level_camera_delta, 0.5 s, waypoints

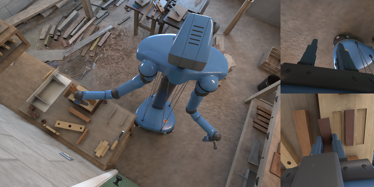R -504 1484 542, -25 96 12, 42 0 91, 25. L 746 1647 210, 0 100 -1, -100 0 0, 45. Base. Camera 2443, 5 92 39, 100 -5 0

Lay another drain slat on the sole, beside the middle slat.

R499539535500510501475 L500500500 B500500500
